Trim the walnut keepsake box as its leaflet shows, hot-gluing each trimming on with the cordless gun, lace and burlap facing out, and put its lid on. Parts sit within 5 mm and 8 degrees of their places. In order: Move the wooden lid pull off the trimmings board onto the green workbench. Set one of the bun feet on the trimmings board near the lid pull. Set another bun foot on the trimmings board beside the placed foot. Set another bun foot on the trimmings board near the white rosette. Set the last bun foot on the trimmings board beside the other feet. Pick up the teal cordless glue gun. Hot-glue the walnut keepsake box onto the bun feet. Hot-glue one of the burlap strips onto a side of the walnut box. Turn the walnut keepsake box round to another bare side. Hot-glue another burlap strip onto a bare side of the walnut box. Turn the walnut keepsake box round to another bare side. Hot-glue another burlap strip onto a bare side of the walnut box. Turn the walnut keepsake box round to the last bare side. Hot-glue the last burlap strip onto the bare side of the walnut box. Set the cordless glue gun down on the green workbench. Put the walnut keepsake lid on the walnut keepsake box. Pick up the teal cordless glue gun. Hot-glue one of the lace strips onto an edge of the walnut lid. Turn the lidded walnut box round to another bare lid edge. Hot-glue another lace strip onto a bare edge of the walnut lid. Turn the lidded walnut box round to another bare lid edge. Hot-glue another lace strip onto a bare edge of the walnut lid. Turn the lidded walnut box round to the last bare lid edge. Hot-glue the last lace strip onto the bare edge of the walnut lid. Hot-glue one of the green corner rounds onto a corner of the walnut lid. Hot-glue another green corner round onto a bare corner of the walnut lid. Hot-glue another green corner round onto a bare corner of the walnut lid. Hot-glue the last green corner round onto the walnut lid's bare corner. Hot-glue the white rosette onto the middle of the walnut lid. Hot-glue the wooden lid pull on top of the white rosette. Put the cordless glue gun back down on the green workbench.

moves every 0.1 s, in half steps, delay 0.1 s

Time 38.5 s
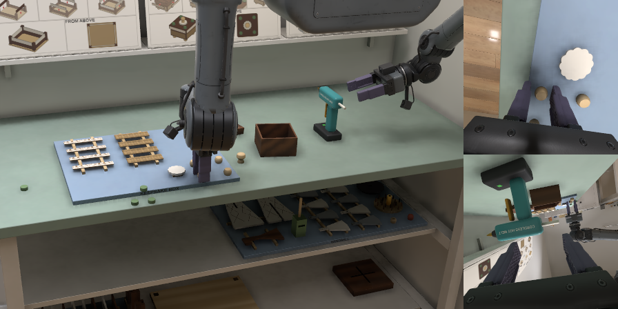C526 R590678712407530478522498403070e651592673 L486706639500600500466500594033e492631552

R501556544510480470500
R501534529508488475500
R505518513506494485500
hold
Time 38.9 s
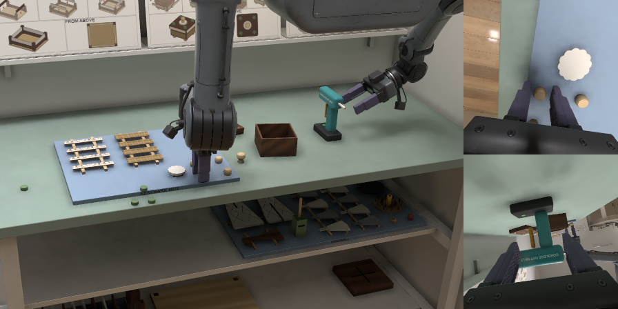C526 R590688720417548470534500406070e637593680 L486706639500600500466500594033e492631552

R499502502
hold
hold
R494502498 L500492500
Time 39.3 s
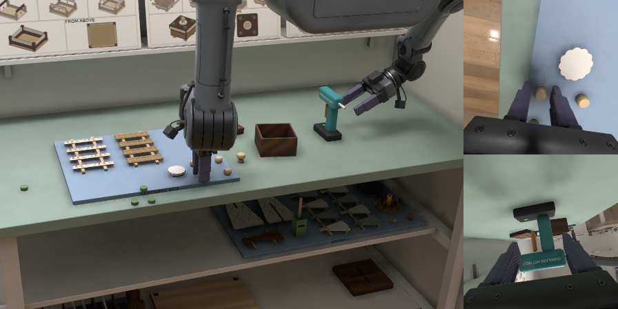C526 R590689720418549470534500406070e637593680 L486706639500600500466500594033e492631552

R487506495 L502482501
R473512491 L508468506
R462518486 L518460514500502500497
R457522484 L543464533500506500500
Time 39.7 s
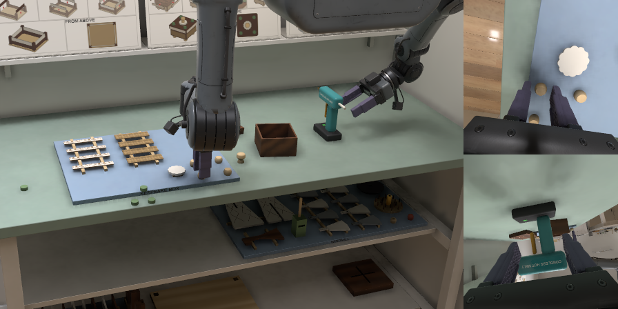C526 R586691719418549470534500406070e635595680 L488701640500600500466500594033e494631552

R457526484500502500500 L567474552500510500500
R456524486 L583480565500510500497
R457524484 L590484570500510500500
R460524486 L592486571501512498500
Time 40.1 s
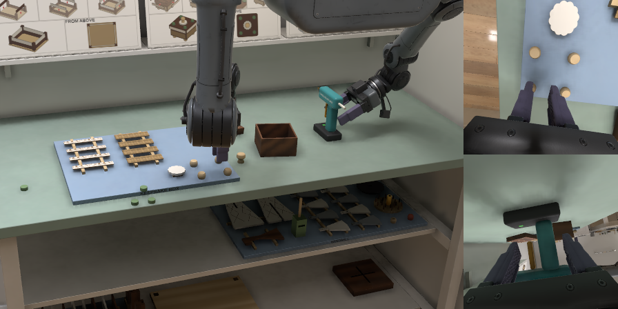C526 R576696715418549471534500406070e631599678 L503696651500600500472500596027e493633565

R468520489 L592486571501512498500
R480512492 L594486572500512500500
R490506498500500500497 L594484572500510500500
R497502501 L586486568501510498500
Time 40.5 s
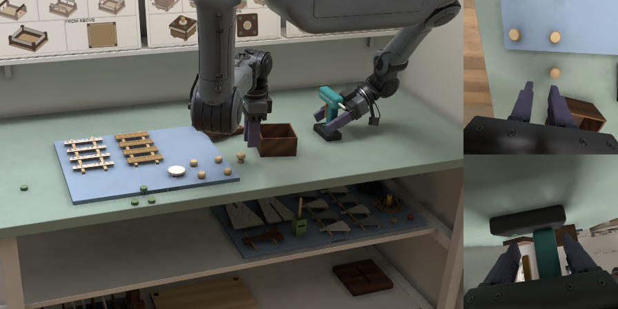C526 R570700713418549471534500406070e627601677 L523693667499600500481500598027e497632584

L575488559501510498500
L555492540
R500500500500500500497 L530494521500504500500
L511498509
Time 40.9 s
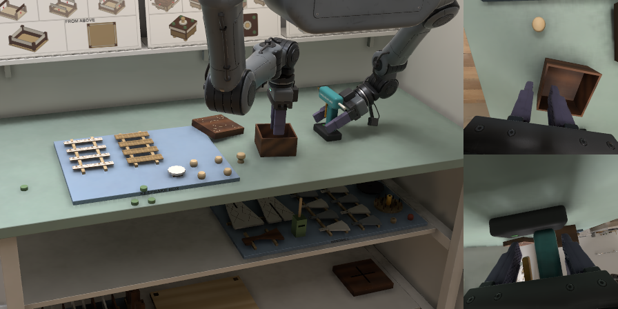C526 R570700713418549471534500406064e627601677 L538691679500600500487500599027e503629596

R498500499500500500497
hold
R500500500500500500497
hold
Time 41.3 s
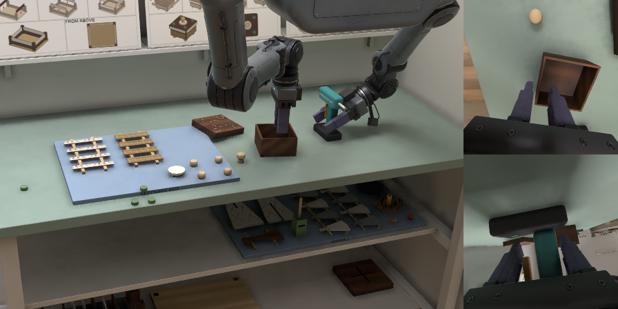C526 R570700713418549471534500406058e627601677 L538690679500600500487500599027e503629597

R500500500500500500497
hold
R500500500500500500497
R500500500
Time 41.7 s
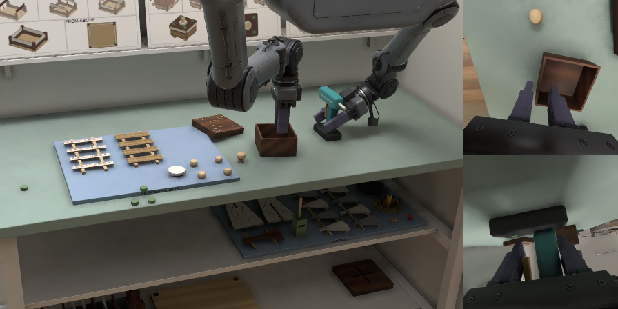C526 R570700713418549471534500406052e627601677 L538690679500600500487500599027e503629597

R500500500500500500497
hold
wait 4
R501500498
hold
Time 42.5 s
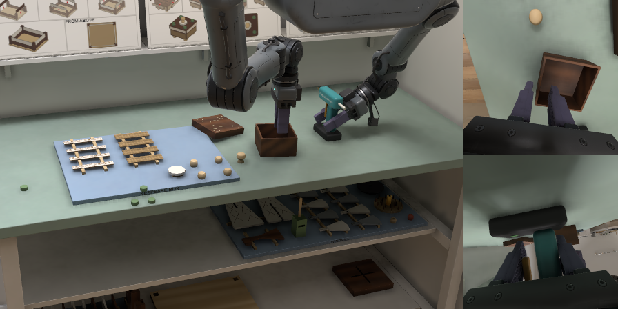C526 R570700713418549471534500406051e627601677 L538690679500600500487500599027e503629597

hold
hold
L499506497
L497516497
L497530497
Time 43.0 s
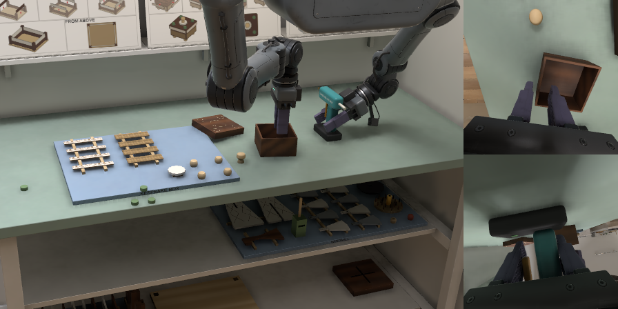C526 R570700712418549471534500406051e628601677 L538692679500600500487500599027e503629597

L498540499
L498536499
L498524499
L500512500
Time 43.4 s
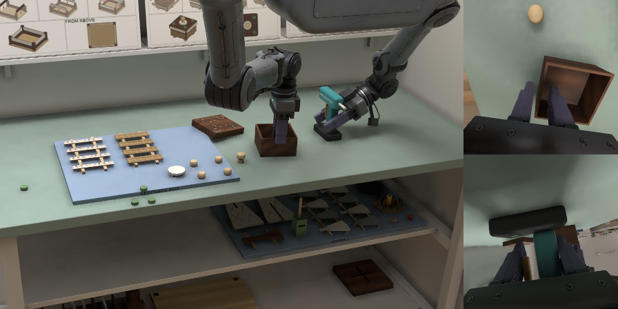C526 R570700712418549471534500406051e628601677 L538699679500600500487500599027e502629598

hold
L500502500
L500502500501500498473
hold
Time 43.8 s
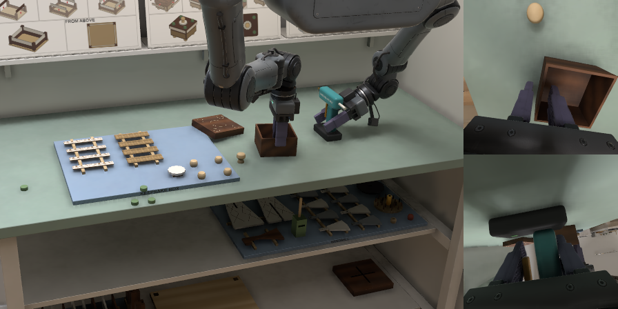C526 R570700712418549471534500406051e628601677 L538700679500600500487500599027e502629598

hold
hold
hold
hold
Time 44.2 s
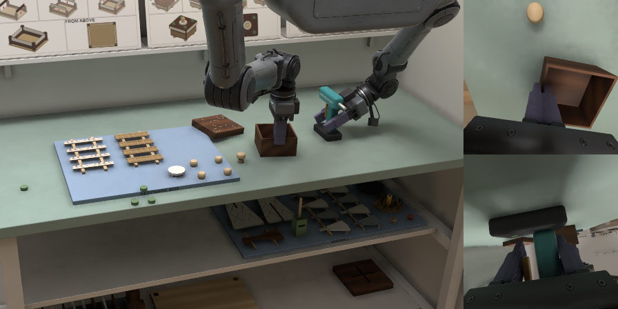C526 R570700712418549471534500406051e628601677 L538700679501600500487500599003e502629598

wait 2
R500492500 L500492500
R498482499 L498482499
R492468492496500498500 L492470499501498503500
R482462482490502498500 L477462499502498505500
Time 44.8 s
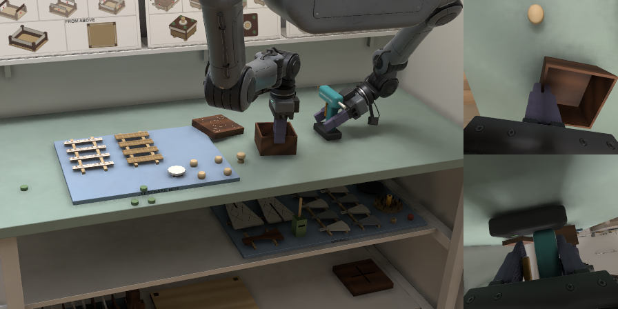C526 R570697712418549470534500406051e633598678 L537697679500600500487500599003e501629596

R459466459481504499500 L448464496503496508500
R438476435471506497500 L421472493504494510500
R423484420465508496500 L402480490504492510500
R418486416462510497500 L396484489502492510500
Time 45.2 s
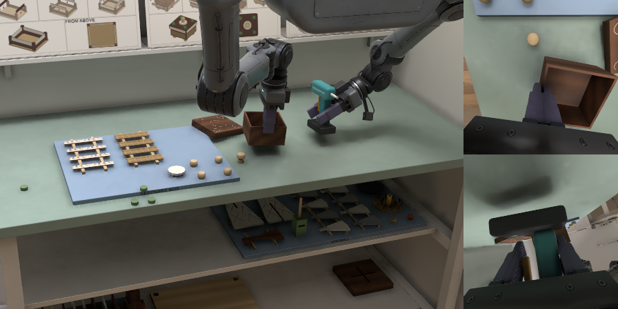C526 R559691701418545465530483406051e638599676 L524690677494600503484496599003e494631591

R419488414463510495500 L396486489500490506500
R418488416463508495500 L398488490499490502500
R418486416462508497500 L398488490500490500500
R418486416462510497500 L396486489499490497500
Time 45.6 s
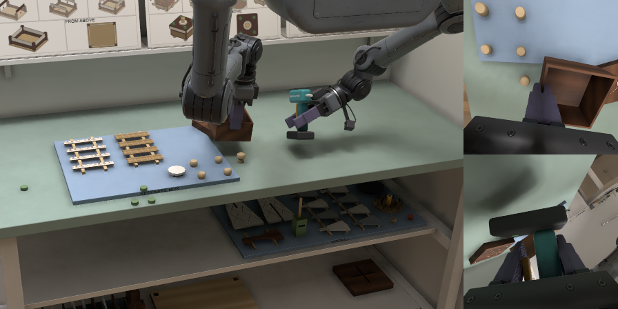C526 R541688682417537459522455413051e637606669 L501687675491600503477495597003e489632584

R418488416463508495500e477534473 L401486487497490492500
R417486418463508495500e470534472 L407486485498488490500
R417486418463510495500e469540465 L417486487499490491500
R418488416461510495500 L434490486499494491500
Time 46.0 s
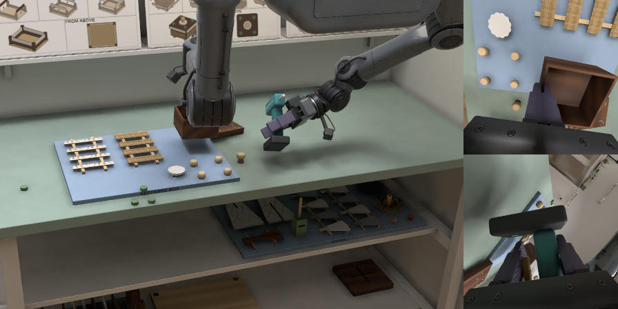C526 R523686664415528456514431429051e631614662 L480684672497600501468498595003e493632583

R418488416463508495500 L463494491500496496500
R417486418462508497500 L484496498
R417486418462510497500 L496496500500500500500
R417488418463510495500 L500498500
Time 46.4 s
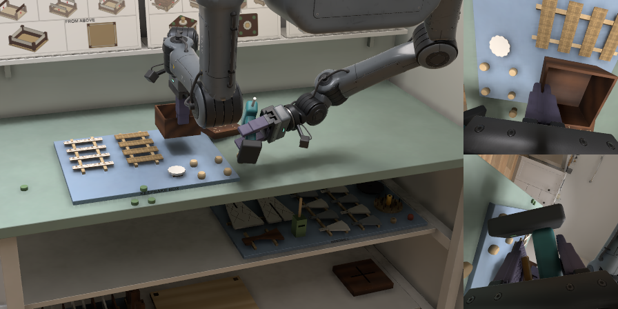C526 R504683645413518455508413451051e621623652 L472683670500600500466500594003e495632583

R419488419463510495500
R421488419463508495500
R423488425466508494500 L500500500
R432488435469508496500
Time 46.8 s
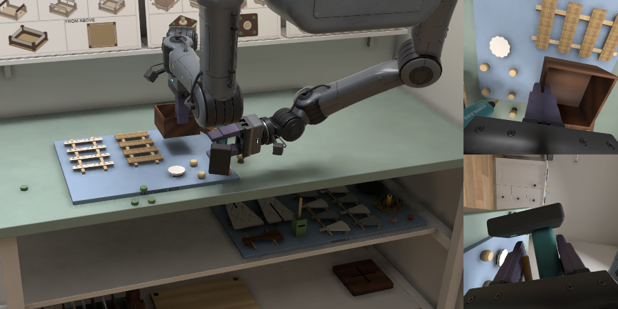C526 R487680626410508457502403478051e608630639 L473683670501600500466500594003e495632583

R454492455479506498500
R478496476490502498500
R492498492496500498500
hold
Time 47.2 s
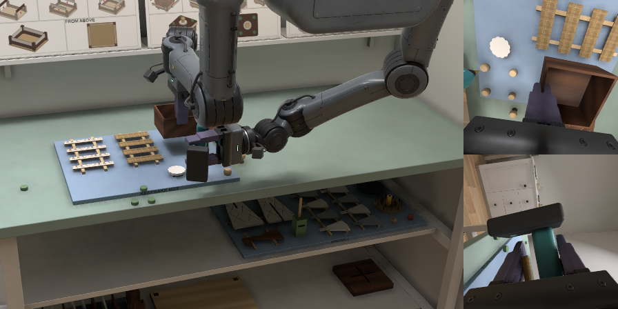C526 R478679618409504459499400491051e603631633 L472683670501600500466500594003e495632583

hold
hold
R499504502498500499490
R499506502496500500490
R498506504494500500490
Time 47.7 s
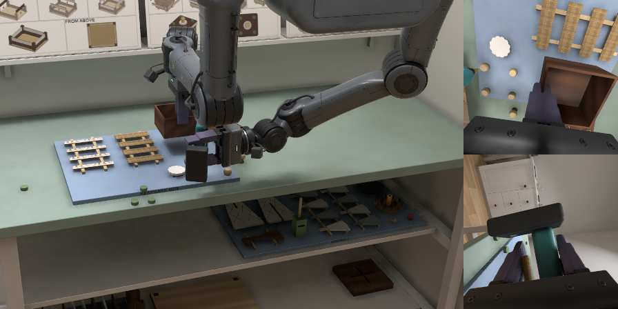C526 R478680618409504459499400492051e602631633 L473683670501600500466500594003e495632583

R500508504
R501504503498500499490
R500500500498500499490
R498500499500500500490
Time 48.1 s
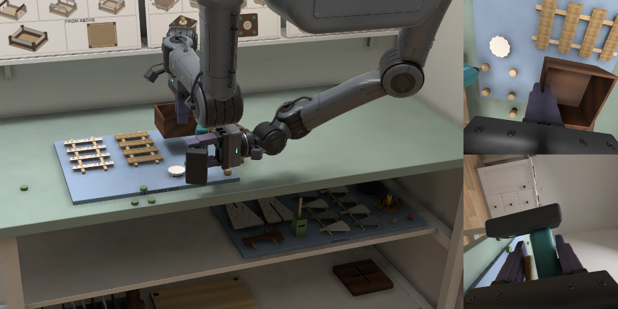C526 R478681618409503459498400495047e601630634 L473683670501600500466500594003e495632583

R500500500500500500490
R500498500500500500490
hold
hold
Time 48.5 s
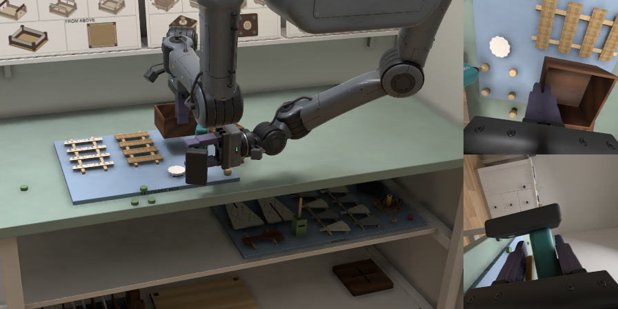C526 R478681618409504459498400495046e601630633 L473683670501600500466500594003e495632583

hold
R500500500500500500509
hold
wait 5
R499500502500500500509
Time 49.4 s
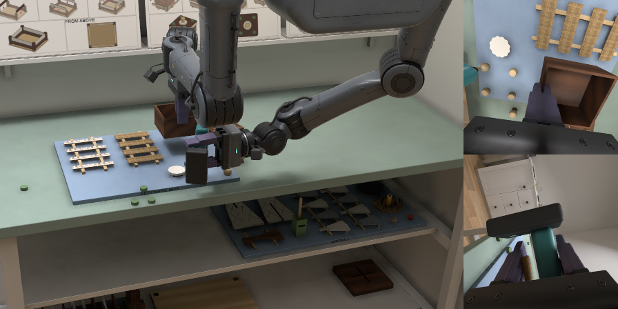C526 R478681618409504459498400495050e601630633 L473683670501600500466500594003e495632583

hold
R500498500500500500509
hold
hold
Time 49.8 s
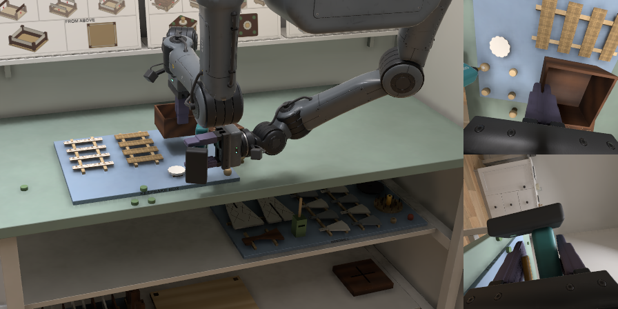C526 R478681618409504459498400495051e601630633 L473683670501600500466500594003e495632583

hold
R495500511500500500507
R490498524
R484496543
R480494559
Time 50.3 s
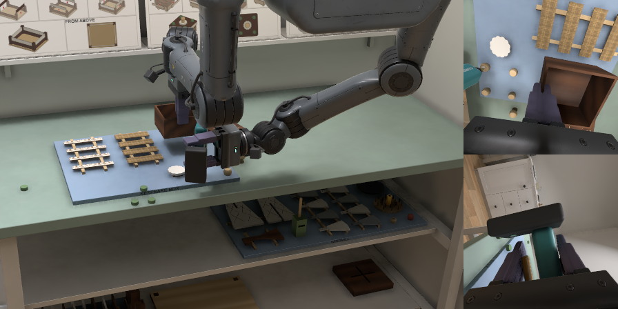C526 R476681622409504459498400495051e598629636 L473683670501600500466500594003e495632583

R479496561
R481496551
R488498530
R496498514
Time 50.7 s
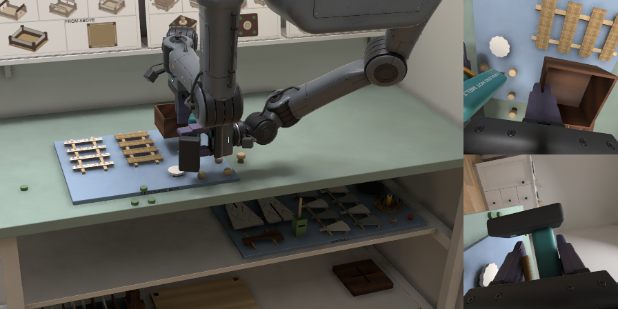C526 R472680634409503459498400495051e591626643 L472683670500600500466500594003e495632583

R498498504
R499500502
hold
hold
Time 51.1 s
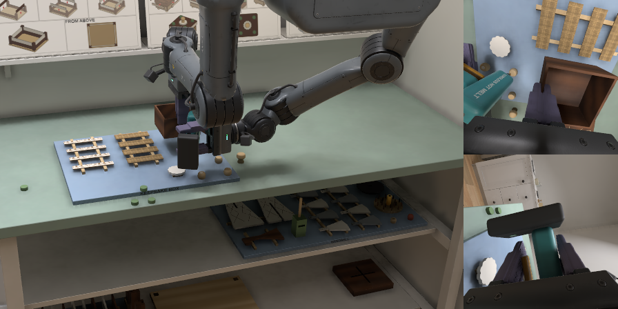C526 R472680635409504459498400495051e591626643 L473683670501600500466500594003e495632583

R500500500497500501490
R500502500
R499504502
R499504502
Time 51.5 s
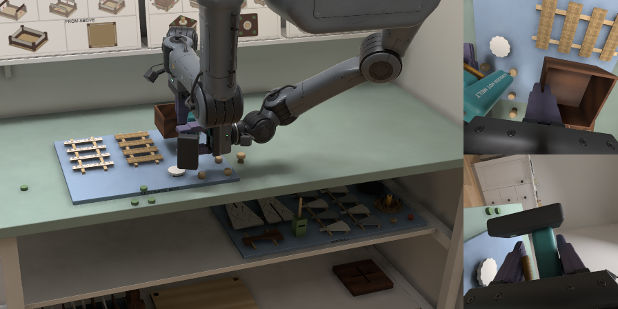C526 R472680635409503459499400496050e589625643 L473683670501600500466500594003e495632583

R500502500500500500490
R500500500500500500490
R500500500500500500490
R500500500500500500490
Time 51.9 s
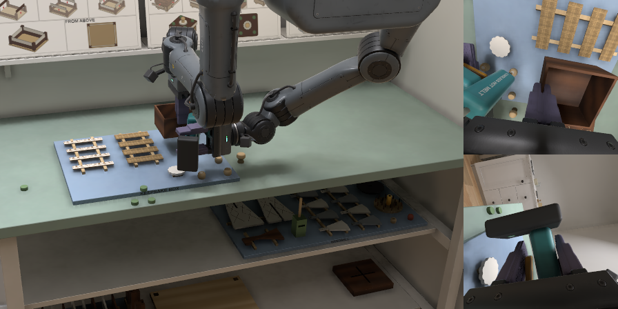C526 R472681635409503459499400496046e589625643 L473683670501600500466500594003e495632583

R500500500500500500490
hold
R500498500500500500509
hold
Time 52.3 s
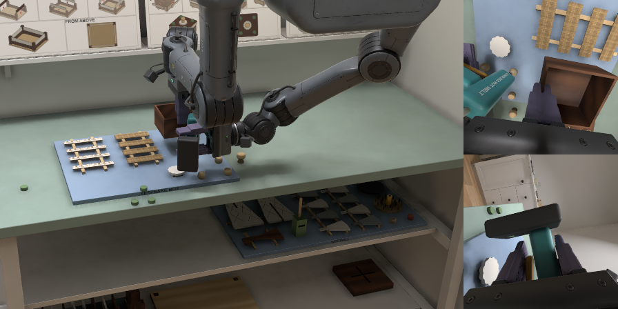C526 R472681635409503459499400496046e589625643 L473683670501600500466500594003e495632583

hold
R500500500500500500509
hold
R498500499500500500509
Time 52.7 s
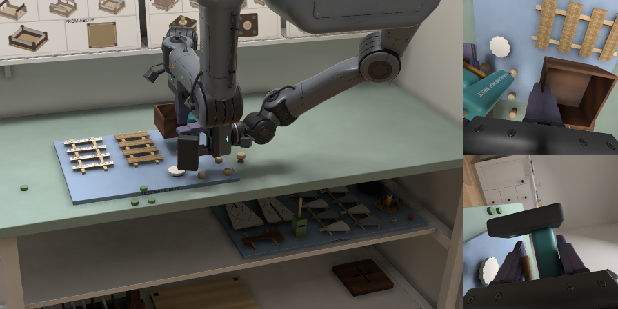C526 R472681635409503459499400496051e589625643 L473683670501600500466500594003e495632583

hold
R500498500
R502496501
R509494504
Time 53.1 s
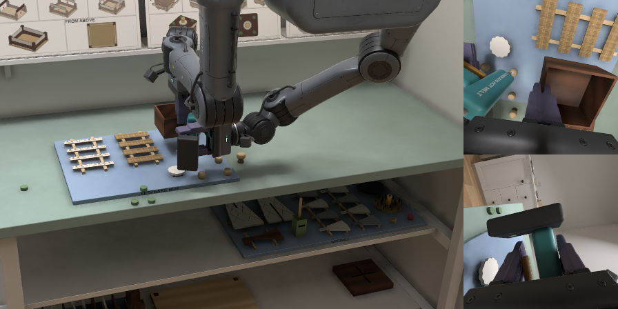C526 R472681635409503459499400496051e590626643 L473683670501600500466500594003e495632583

R520492508
R542496518e548504514
R558498522e560504516
R560498523500498500500
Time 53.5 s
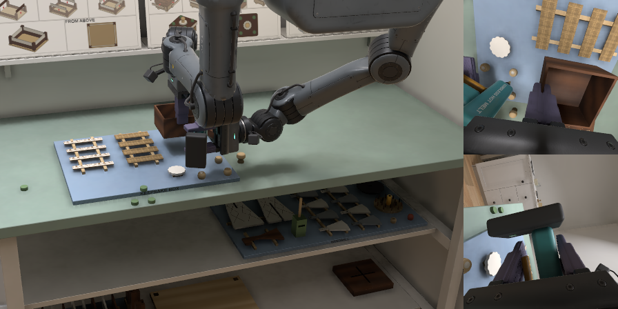C526 R480680638409503459499400496051e599626645 L472683670501600500466500594003e495632583

R549500518
R528500512500500500500
R513500505
hold
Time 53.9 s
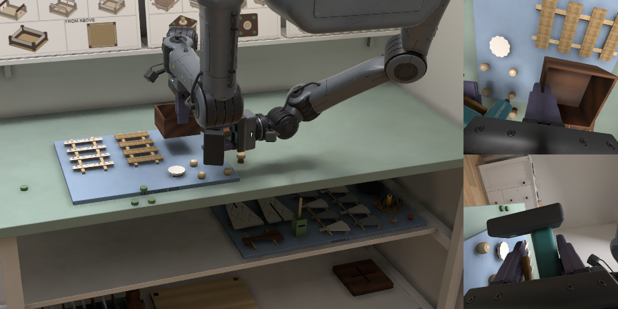C526 R488680641409503459498400496051e606627646 L473683670501600500466500594003e495632583

hold
R500498500
hold
R500500500500500500490
hold
R497502501
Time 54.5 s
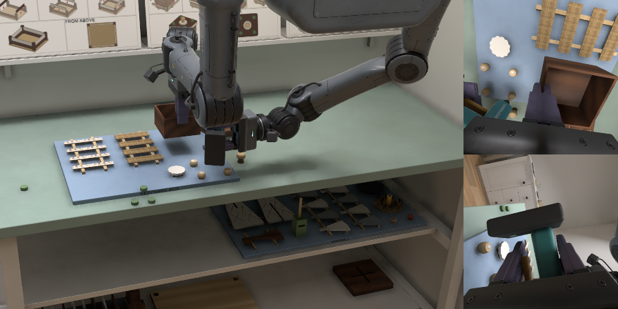C526 R488680641409503459498400496051e606627646 L473683670501600500466500594003e495632583

R499504502
R500504500498500499490
R500502500498500499490
R500500500500500500490
